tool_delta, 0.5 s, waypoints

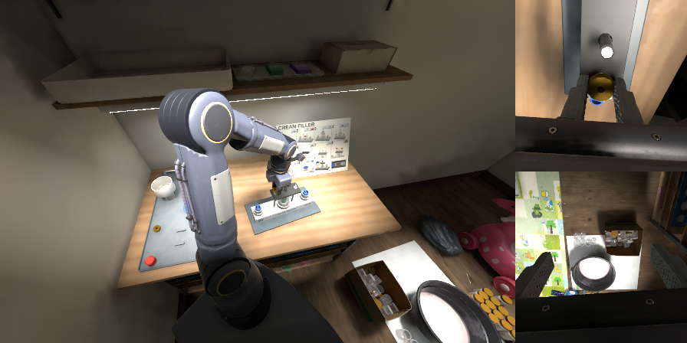R 494 407 -55, 0 100 0, -32 0 95, 110. L 77 564 423, 0 100 0, 35 0 -94, 27. Base. Head 43 47. Camera 748, 0 73 68, 100 0 0

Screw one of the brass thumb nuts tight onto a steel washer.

R500500500499500500500 L500501509500500500498 B500500500
